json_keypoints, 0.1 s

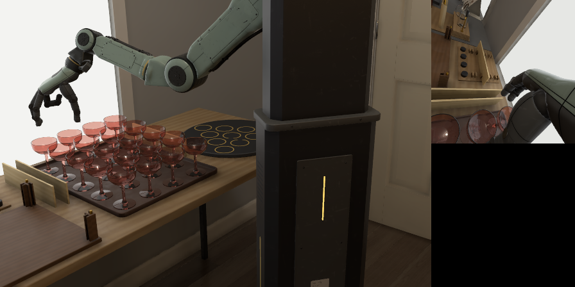R 481 605 990, 0 0 -100, 6 100 0, 96, tips 20 -1 149, 31 114 150, 8 113 150, -14 49 80. Camera -1223 453 1509, 92 -19 -35, -21 -98 -3
{"arm": {"points": [480.7, 605.2, 1109.6, 478.0, 547.7, 989.5, 484.5, 663.2, 989.8], "thumb": [19.6, -1.2, 148.6], "index": [30.6, 113.8, 149.7], "middle": [8.0, 113.4, 149.9], "ring": [-13.7, 48.6, 80.1]}}

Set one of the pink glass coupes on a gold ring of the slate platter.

{"arm": {"points": [480.7, 605.4, 1088.5, 478.0, 547.8, 968.4, 484.5, 663.4, 968.6], "thumb": [19.7, -1.4, 148.1], "middle": [8.3, 113.3, 149.8], "ring": [-13.7, 48.6, 80.2]}}
